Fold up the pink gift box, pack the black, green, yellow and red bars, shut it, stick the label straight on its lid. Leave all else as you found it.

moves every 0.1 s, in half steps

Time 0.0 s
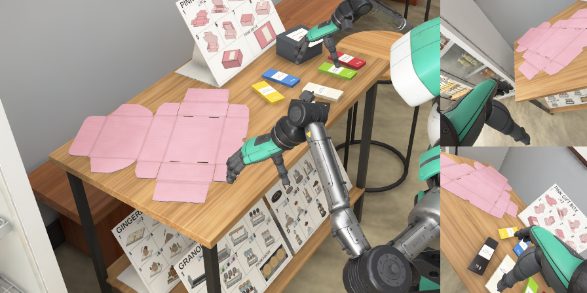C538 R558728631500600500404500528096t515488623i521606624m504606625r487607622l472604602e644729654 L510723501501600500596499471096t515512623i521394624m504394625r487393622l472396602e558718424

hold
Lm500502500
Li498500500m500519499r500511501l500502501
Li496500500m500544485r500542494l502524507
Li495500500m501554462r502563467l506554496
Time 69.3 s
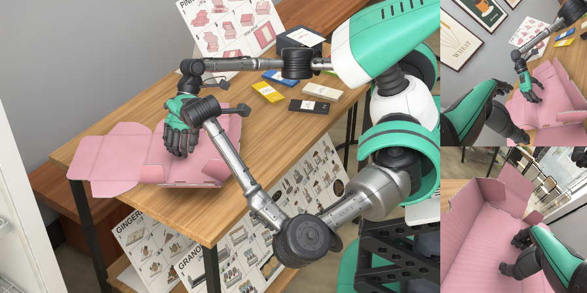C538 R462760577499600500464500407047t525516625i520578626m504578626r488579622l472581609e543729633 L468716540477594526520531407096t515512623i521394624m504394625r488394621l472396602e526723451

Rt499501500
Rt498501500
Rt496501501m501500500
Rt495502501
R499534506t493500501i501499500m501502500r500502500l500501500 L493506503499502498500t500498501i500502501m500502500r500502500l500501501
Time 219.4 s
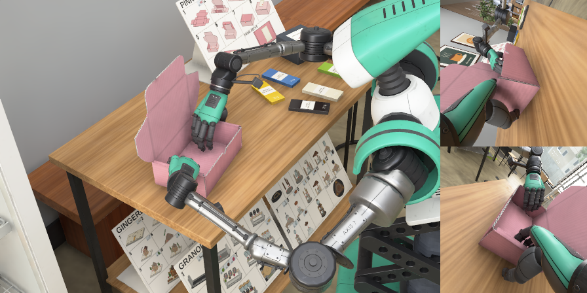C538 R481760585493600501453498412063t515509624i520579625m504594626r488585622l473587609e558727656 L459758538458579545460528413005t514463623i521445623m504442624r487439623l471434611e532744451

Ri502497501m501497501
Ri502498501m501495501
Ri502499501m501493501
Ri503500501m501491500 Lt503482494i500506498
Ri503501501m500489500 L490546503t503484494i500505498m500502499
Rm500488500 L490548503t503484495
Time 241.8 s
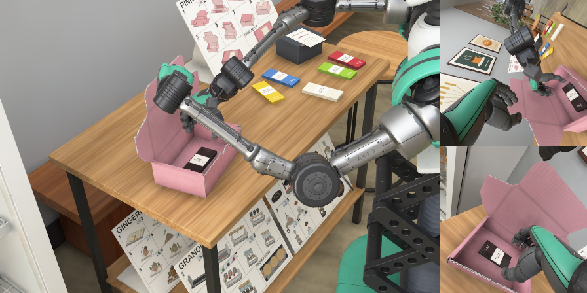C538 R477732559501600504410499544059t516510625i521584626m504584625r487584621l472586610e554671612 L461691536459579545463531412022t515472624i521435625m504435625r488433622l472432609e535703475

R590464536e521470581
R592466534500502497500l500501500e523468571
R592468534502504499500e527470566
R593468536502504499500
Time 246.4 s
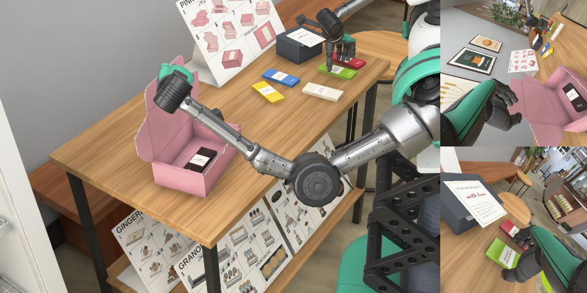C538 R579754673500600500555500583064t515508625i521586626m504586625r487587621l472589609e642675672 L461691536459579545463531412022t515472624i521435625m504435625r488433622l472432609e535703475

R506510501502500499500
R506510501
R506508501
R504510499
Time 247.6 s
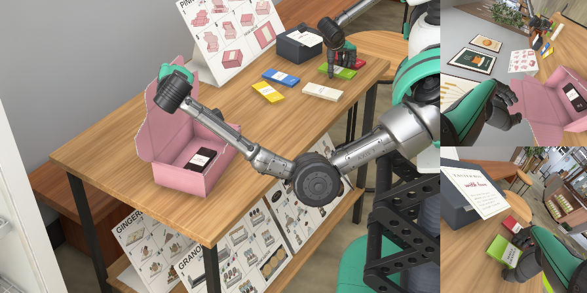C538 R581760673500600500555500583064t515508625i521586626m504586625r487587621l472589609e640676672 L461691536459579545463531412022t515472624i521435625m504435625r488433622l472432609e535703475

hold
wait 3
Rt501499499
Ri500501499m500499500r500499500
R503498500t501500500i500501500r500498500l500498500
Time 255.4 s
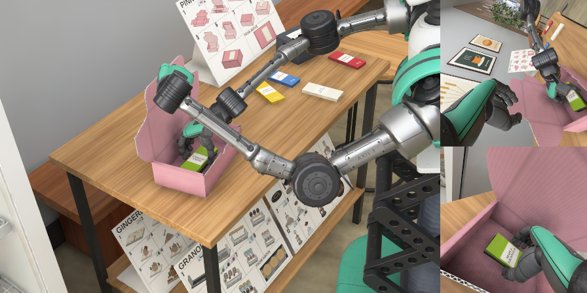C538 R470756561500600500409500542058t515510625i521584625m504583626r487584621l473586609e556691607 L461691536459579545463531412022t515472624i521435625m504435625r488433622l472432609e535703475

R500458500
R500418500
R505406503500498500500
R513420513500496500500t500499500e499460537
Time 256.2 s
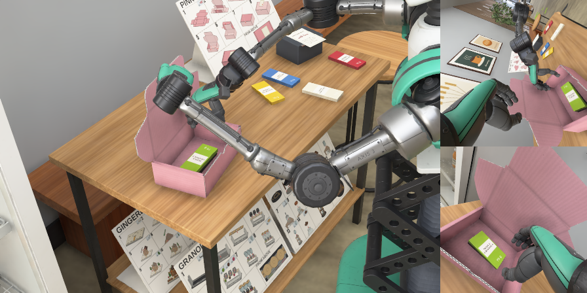C538 R479736572499600500404499528059t515510625i521584625m504584626r487584621l473586609e560682631 L461691536459579545463531412022t515472624i521435625m504435625r488433622l472432609e535703475

R561510579499470498500e562498604
R558512579502470499500t500499500m500501500r500501500e569494596
R557514580502470499500e574496587
R556518583500472497500e578500578
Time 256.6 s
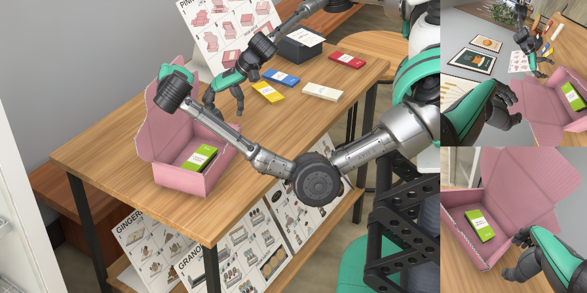C538 R492739589499600501400499506060t515509625i521584625m504585626r487585621l473587609e574682651 L461691536459579545463531412022t515472624i521435625m504435625r488433622l472432609e536703475

R552514584499474498500e582496570
R552514584499474498500t500499500i500501500l500501500e584496561
R551514582500474500500e585494552
R551516582500474500500m500501500r500501500e585492545
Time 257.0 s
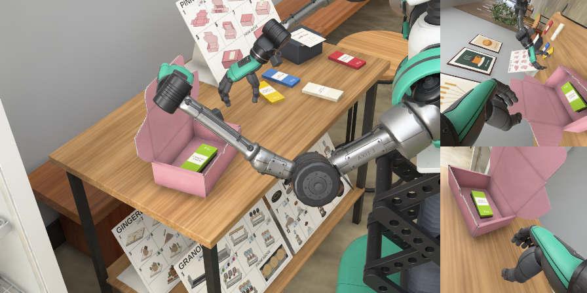C538 R503742607499600500401499486061t515509625i521585625m504585626r487585621l473588609e593681665 L461691536459579545463531412022t515472624i521435625m504435625r488433622l472432609e536703475

R549518584499474498500e583492536
R546516586499474498500t500499500i500501500e579490529
R546514586502474499500
R547514585502474499500m500501500r500501500l500501500
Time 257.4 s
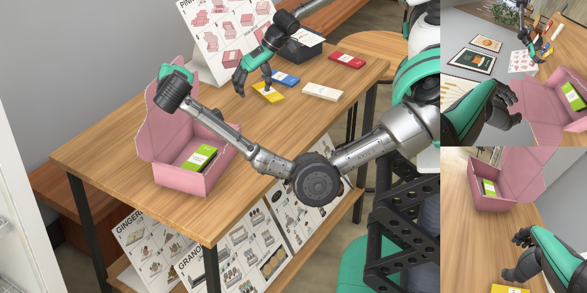C538 R513746626500600500405500468063t515508625i521586625m504586626r487586621l473588609e610679672 L461691536459579545463531412022t515472624i521435625m504435625r488433622l472432609e535703475

R546512586500472500500
R542512584500474500500
R532530562500480500500
R519546536500486500500
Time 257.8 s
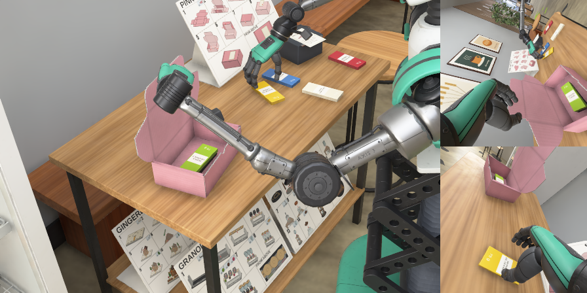C538 R522750642499600499412499452063t515508625i521586625m504586626r487587621l473589609e621679673 L461691536459579545463531412022t515472624i521435625m504435625r488433622l472432609e535703475

R508536517
hold
hold
hold
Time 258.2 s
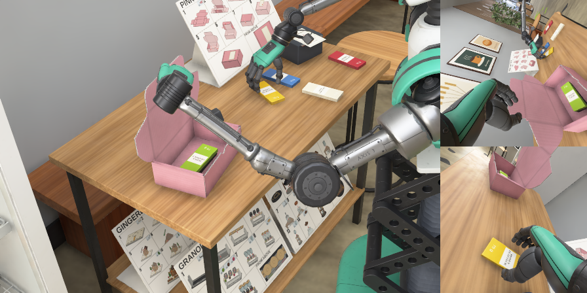C538 R523754644500600500414499449063t515508625i521586625m504586626r487587621l473589609e621680673 L461691536459579545463531412022t515472624i521435625m504435625r488433622l472432609e535703475

hold
R500502500
R500506500
R502508499
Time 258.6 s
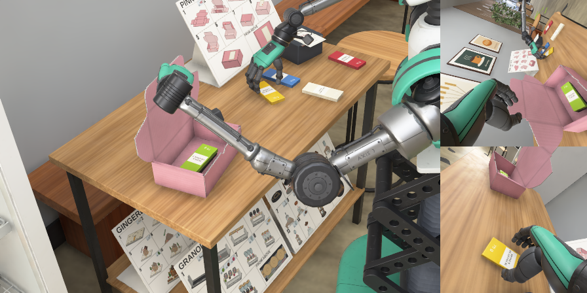C538 R523755644500600500414499449063t515508625i521586625m504586626r487587621l473589609e621680673 L461691536459579545463531412022t515472624i521435625m504435625r488433622l472432609e535703475

R502510499
R502510499
R502512499
R502512499
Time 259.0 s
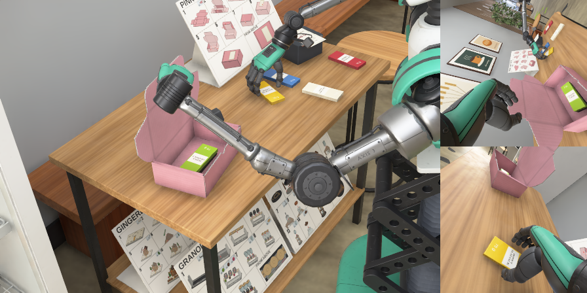C538 R523757644500600500414499449063t515508625i521586625m504586626r487587621l473589609e620681673 L461691536459579545463531412022t515472624i521435625m504435625r488433622l472432609e535703475

R502512499502500499500
R502510499
R502510499
R501510502500502500500
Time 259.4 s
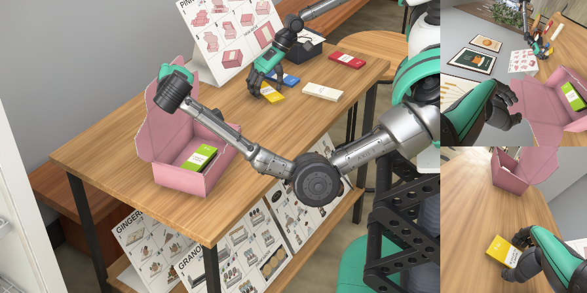C538 R523760644500600500414500449063t515508625i521586625m504586626r487587621l473589609e620681673 L461691536459579545463531412022t515472624i521435625m504435625r488433622l472432609e535703475

R501510502
R502510499
R500500500
hold
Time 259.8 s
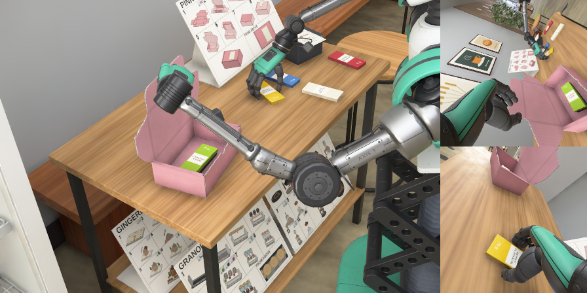C538 R523760644500600500413500450064t515508625i521586625m504586625r487587621l473589609e620681673 L461691536459579545463531412022t515472624i521435625m504435625r488433622l472432609e535703475

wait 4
Ri500498500m499499500r500498500l500498500
R500498500t501502500m500499500
Rt501507500i500496500m500498500l500498500
Rt501512499i500494500m500496499
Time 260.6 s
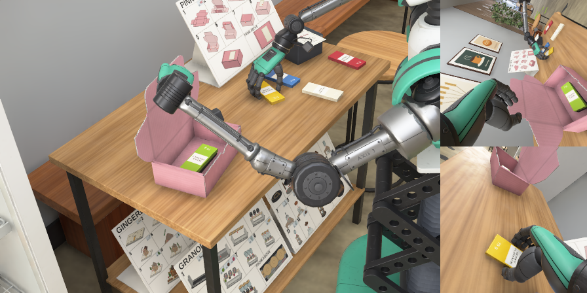C538 R523760644500600500414500450057t515512625i521583625m504585625r487585621l473587609e620681673 L461691536459579545463531412022t515472624i521435625m504435625r488433622l472432609e535703475

Rt500512499i500493500m500495499r500497500l500497500
Rt499498500i500501500m500498500
R502498499t499497500i500501500m500499501
Rt500498500m500496501r500494500l500495500
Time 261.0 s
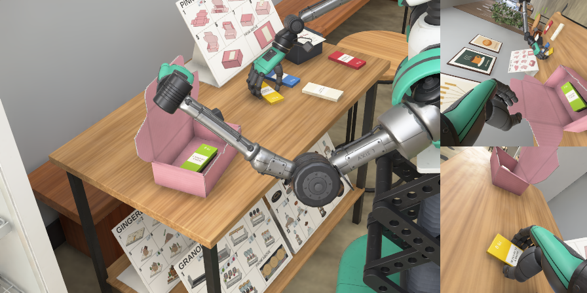C538 R523760644500600500413500450052t515515624i521581625m504581625r487582621l473584609e620681673 L461691536459579545463531412022t515472624i521435625m504435625r488433622l472432609e535703475

R500498500t500499500m500495500r500495500
Rm500495500r500495500l500495500
Rm500495500r500496500l499495500
Rt500502500i500499500m500499500l499497500
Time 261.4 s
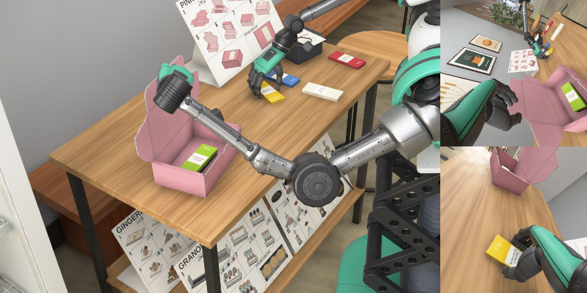C538 R523760644500600500413500450051t515513624i521581625m504576626r487576621l472576609e620681673 L461691536459579545463531412022t515472624i521435625m504435625r488433622l472432609e535703475

Rt501509499i500496500m500499499
Rt501515498i500493499m500499499
R500496500t501515498i500493499m500497499
R500466497t499514498i500493499m500493499r500497500l500499500
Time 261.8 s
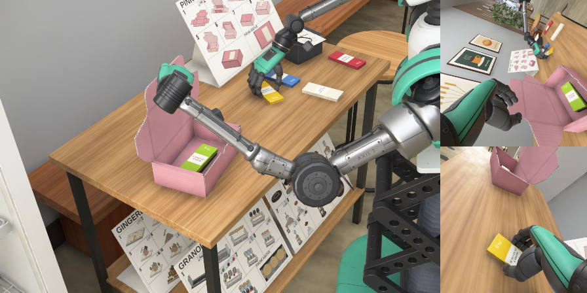C538 R523760644500600500414500450045t516517624i521578625m504577625r487576621l472576609e620681673 L461691536459579545463531412022t515472624i521435625m504435625r488433622l472432609e535703475

R498430494l500497500
R483424473500506500500
R467442442500516500500r501497499
R455460421500522500500
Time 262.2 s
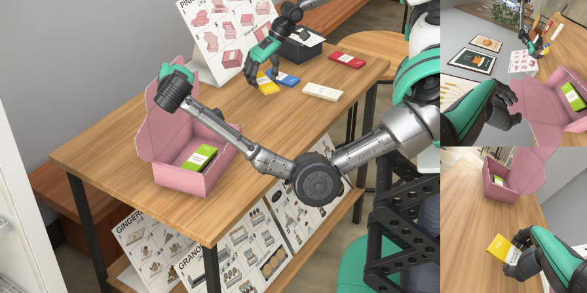C538 R518746636500600500410500456045t516517624i521577625m504576626r487575621l472573609e619679673 L461691536459579545463531412022t515472624i521435625m504435625r488433622l472432609e535703475

R450470415500524500500
R450472412500526500500e429500485
R453470409498528501500e421498478
R453472409498530501500
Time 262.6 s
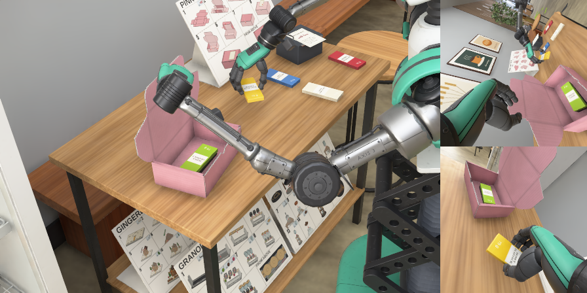C538 R508740617501600500403501475045t516517624i521577625m504576626r488575621l472573609e604679670 L461691536459579545463531412022t515472624i521435625m504435625r488433622l472432609e535703475

R453476409500530500500
R450476409500530500500
R450478409498532501500
R448482409498532501500e410500436
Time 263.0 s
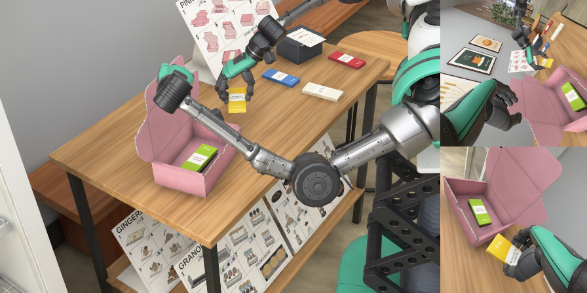C538 R497735597501600500400501497045t516517624i521577625m504576626r488575621l472573609e585681661 L461691536459579545463531412022t515472624i521435625m504435625r488433622l472432609e535703475

R446486410501532502500e410498423
R444492411501532502500e413496413
R443496413500530500500t498514498r500498500
R440502415500530500500
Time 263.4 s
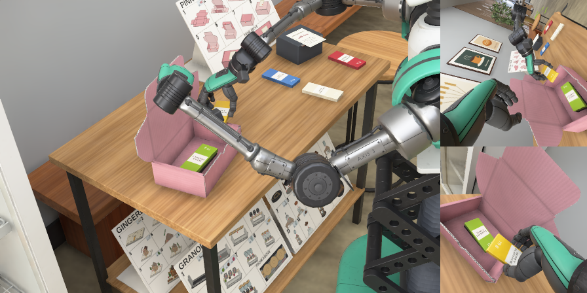C538 R485734578501600500402501520045t515517624i521577625m504576626r488575621l472573609e566681642 L461691536459579545463531412022t515472624i521435625m504435625r488433622l472432609e535703475

R438504416498530501500
R438508419500530503500
R436512423501528502500
R456510448500518500500
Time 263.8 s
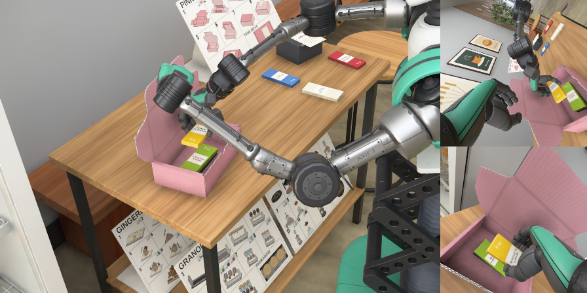C538 R471736561501600500408501540045t515517624i521577625m504576626r488575621l472573609e555682616 L461691536459579545463531412022t515472624i521435625m504435625r488433622l472432609e535703475

R484504480498508501500
hold
hold
hold
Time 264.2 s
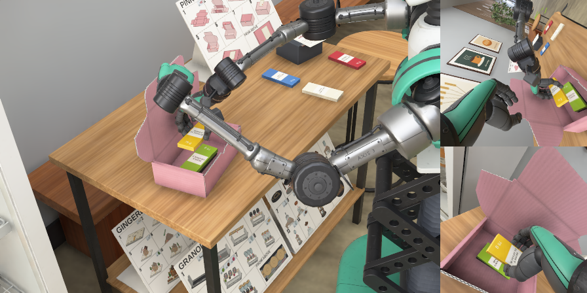C538 R471736561500600499409500542045t514517624i521577625m504576626r488575621l472573609e554683611 L461691536459579545463531412022t515472624i521435625m504435625r488433622l472432609e535703475

hold
R497544500503500500500e503514490
R498582501e503530485
R500584500e504534486
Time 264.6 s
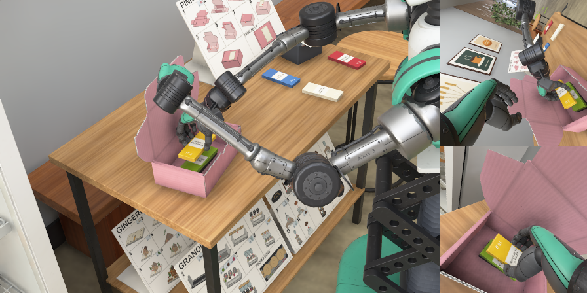C538 R470747561500600501409500542045t514517624i521577625m504576626r488575621l472573609e555686609 L461691536459579545463531412022t515472624i521435625m504435625r488433622l472432609e535703475

R500560500t500511499i500496500m501495499e504526489
R500530500t500504500i500499500m500498500r500499500
Rt500499500i500501500m500501500r500501500l500501500
Rt500499500i500501500r500502500l500502500
